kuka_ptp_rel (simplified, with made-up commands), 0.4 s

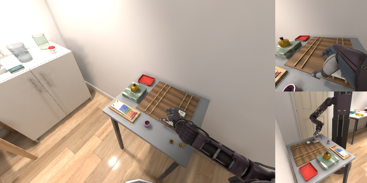R joints -7 52 -24 125 -5 -52 119, 444 -219 836, 51 50 -70, 70 -71 0, 37, tips 12 5 104, 13 73 106, 5 37 63, -8 34 56, -18 33 50. Torso joints 667. Base. Head -10 47. Camera 128 -17 1388, 68 -12 -73, -17 -99 0

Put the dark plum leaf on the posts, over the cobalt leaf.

PTP_REL {A1 -15.61, A2 8.54, A3 11.78, A4 -0.50, A5 -1.33, A6 10.84, A7 7.42}
